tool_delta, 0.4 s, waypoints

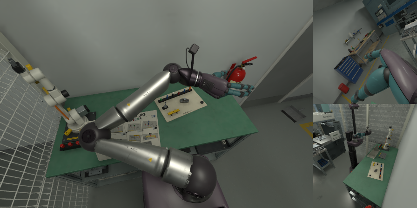R 296 335 365, 91 19 37, 39 -11 -91, 96, tips 15 -12 123, 24 105 124, 6 106 125, -10 40 66, -21 39 60. Base. Head -11 53. Camera 927, 0 80 61, 100 0 0

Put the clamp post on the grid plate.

R464466498513495497475t500518502i500481501m500482500r500500500l500500500 B500501500 E500498
